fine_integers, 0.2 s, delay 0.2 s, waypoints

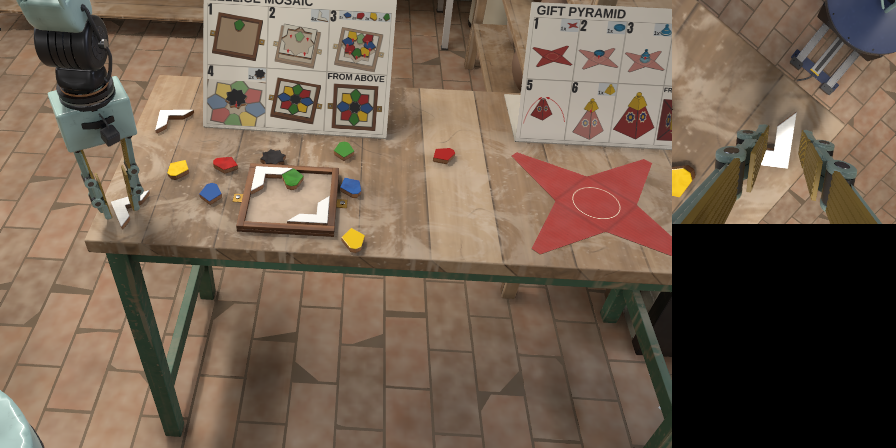R 619 -44 47, 0 0 -100, -52 85 0, 40. Base. Camera -282 -487 909, 71 2 -70, 5 -100 3
61864,-4361,4661,-8457,30250,-50,4042,0,0,0

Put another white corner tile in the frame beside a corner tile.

61845,-4363,3398,-8666,30193,-18,4041,-25,-2,-3
